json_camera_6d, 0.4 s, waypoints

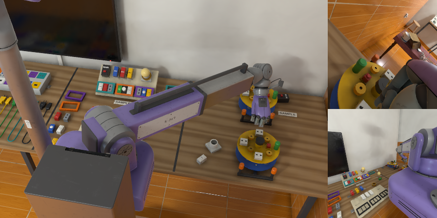R 418 65 1549, 0 70 72, -1 72 -70, 0, tips 21 45 80, 18 50 119, 6 37 87, -9 31 78, -19 32 71. Base. Camera 1312, 0 -69 -72
{"arm": {"position": [0.418, 0.065, 1.549], "rotation": [1.000, 0.005, -0.010, -0.010, 0.717, -0.697], "gripper": 0.000, "thumb": [0.021, 0.045, 0.080], "index": [0.018, 0.050, 0.119], "middle": [0.006, 0.037, 0.087], "ring": [-0.009, 0.031, 0.078], "little": [-0.019, 0.032, 0.071]}, "base": [0.000, 0.000, 0.000]}

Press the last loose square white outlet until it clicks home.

{"arm": {"position": [0.418, 0.091, 1.577], "rotation": [1.000, 0.004, -0.009, -0.010, 0.718, -0.696], "gripper": 0.000, "thumb": [0.021, 0.045, 0.080], "index": [0.018, 0.050, 0.120], "middle": [0.006, 0.037, 0.087], "ring": [-0.009, 0.031, 0.078], "little": [-0.019, 0.032, 0.070]}, "base": [0.000, 0.000, 0.000]}
